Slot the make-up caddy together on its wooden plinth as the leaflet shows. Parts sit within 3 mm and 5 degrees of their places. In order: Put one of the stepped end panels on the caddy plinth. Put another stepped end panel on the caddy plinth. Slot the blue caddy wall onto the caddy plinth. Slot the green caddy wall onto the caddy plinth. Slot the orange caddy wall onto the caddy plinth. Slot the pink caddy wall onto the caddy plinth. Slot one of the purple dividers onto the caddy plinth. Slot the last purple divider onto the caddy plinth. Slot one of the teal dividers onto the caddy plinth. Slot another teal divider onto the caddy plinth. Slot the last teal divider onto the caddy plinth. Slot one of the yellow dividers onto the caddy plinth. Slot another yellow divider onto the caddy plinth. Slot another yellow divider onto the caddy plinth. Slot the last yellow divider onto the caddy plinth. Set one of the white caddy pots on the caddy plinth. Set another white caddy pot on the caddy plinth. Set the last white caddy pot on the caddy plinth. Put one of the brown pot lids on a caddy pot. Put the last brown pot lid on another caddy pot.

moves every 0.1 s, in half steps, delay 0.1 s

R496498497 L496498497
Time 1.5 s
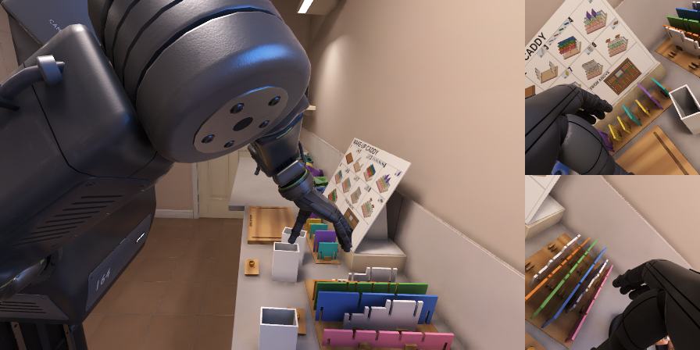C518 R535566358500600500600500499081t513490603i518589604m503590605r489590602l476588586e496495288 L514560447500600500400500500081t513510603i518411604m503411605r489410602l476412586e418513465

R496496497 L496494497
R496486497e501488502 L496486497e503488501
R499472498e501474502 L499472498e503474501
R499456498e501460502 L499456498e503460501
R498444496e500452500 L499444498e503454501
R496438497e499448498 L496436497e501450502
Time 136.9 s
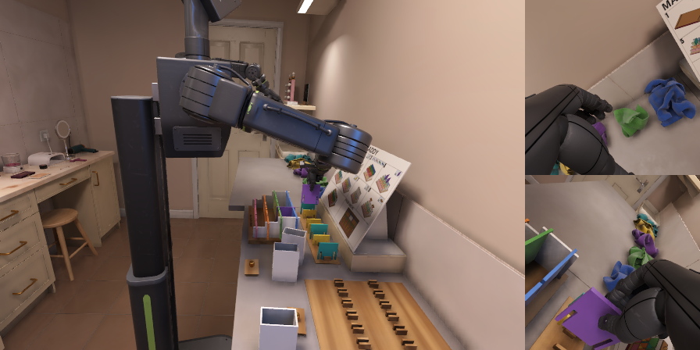C518 R552581484500600509496491600000t513534604i521545605m506546605r492534549l482534544e550524384 L516520555500600500403500476081t513510603i518411604m503411605r489410602l476412586e418473549

R390450516500496500500r500501499l500501499
R390482514
R400502513501496502500
R426516508
R450520506i495484492r500501499l500500499
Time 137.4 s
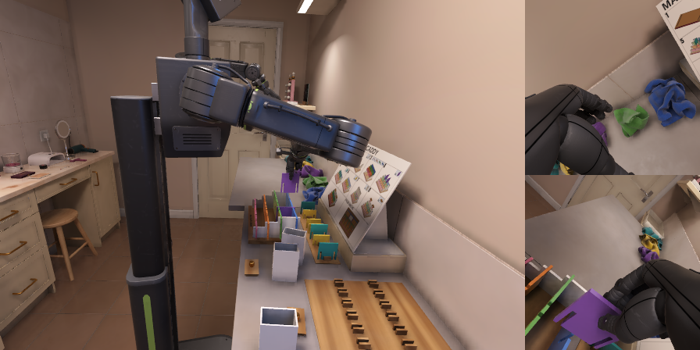C518 R533576487500600508494492599000t513534604i521545605m506546605r492535548l482535543e550523387 L516520555500600500403500476081t513510603i518411604m503411605r489410602l476412586e418472549

R474516501
hold
hold
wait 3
R498502496502502499500
R498504496502504499500
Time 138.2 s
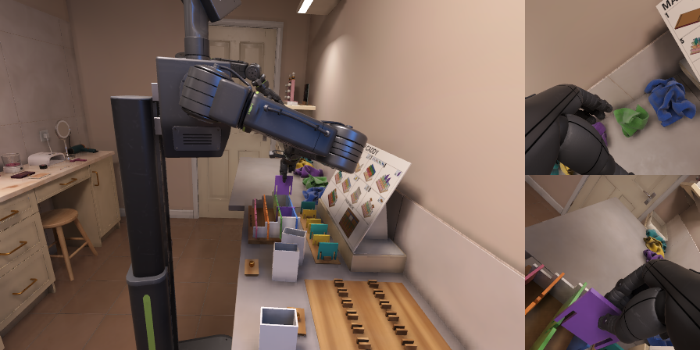C518 R528579488499600509494491599000t512534604i520545605m506546605r492535547l481535542e549527389 L516520555500600500403500476081t513510603i518411604m503411605r489410602l476412586e418472549

R498504496502504499500
R499506498502504499500
R499506498504504498500
R499508498
R498510496
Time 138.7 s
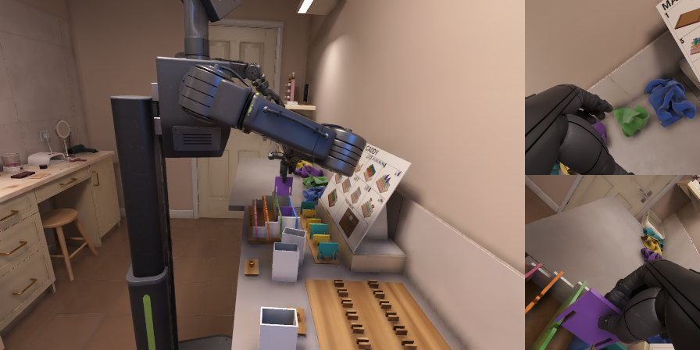C518 R528580488500599510497490599000t512534604i520545605m506546605r492535547l481535542e548529388 L516520555500600500403500476081t513510603i518411604m503411605r489410602l476412586e418472549

R498512496
R498514496
R496514497
R496514497
R496512497
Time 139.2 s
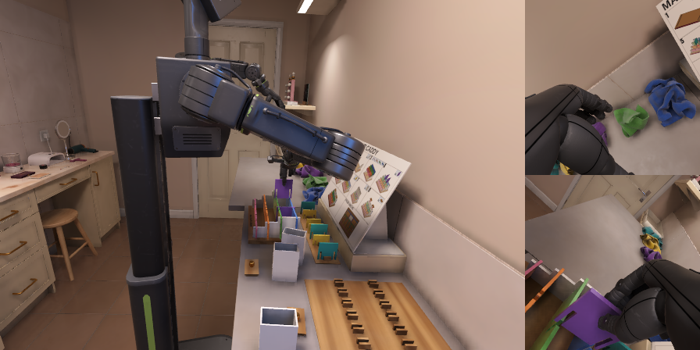C518 R528583488501599511497489599000t512534604i520545605m506546605r492535547l481535542e547531388 L516520555500600500403500476081t513510603i518411604m503411605r489410602l476412586e418472549

R499512498
R499514498
R499516498t505529484m498484491r499501499
R498516496
R498514496
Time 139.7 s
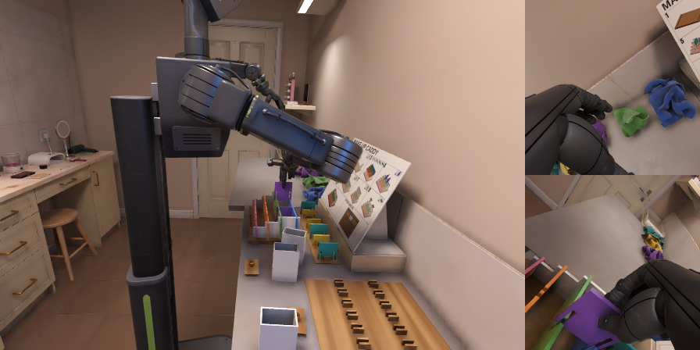C518 R528586488501599511497489599000t512534604i520545605m505546605r491536547l481535542e546533388 L516520555500600500403500476081t513510603i518411604m503411605r489410602l476412586e418472549

R499514498
R499514498
R499514498
R499516498
R499516498
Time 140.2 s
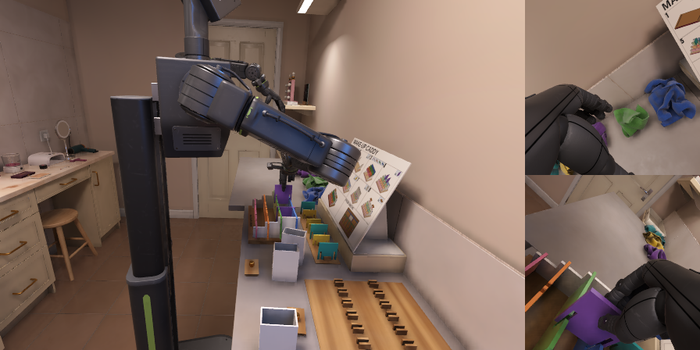C518 R528589488501599511497489599000t512534604i520545605m505546605r491536547l481535542e546534388 L516520555500600500403500476081t513510603i518411604m503411605r489410602l476412586e418472549

R498516496
R501514497
R501514497e500500504
R501514497
R501514497
